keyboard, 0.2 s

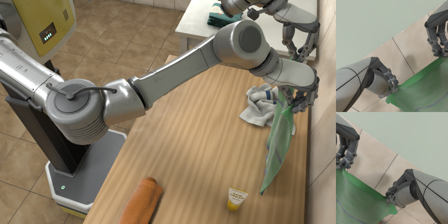R 294 518 445, 28 96 0, 93 -27 -26, 0, tips 17 43 135, 26 57 137, 9 55 135, -11 51 131. L 352 519 611, 22 96 -17, -89 27 36, 0, tips 17 -41 135, 27 -56 136, 7 -54 136, -11 -51 131. Base. Camera 990, -2 78 63, 100 3 0

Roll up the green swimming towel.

R> a23 f25 w8 thumb 7 46 -26 index -8 -28 -14 middle -3 -13 -7 L> a21 f25 w8 thumb 6 -44 -25 index -8 25 -13 middle -2 16 -9
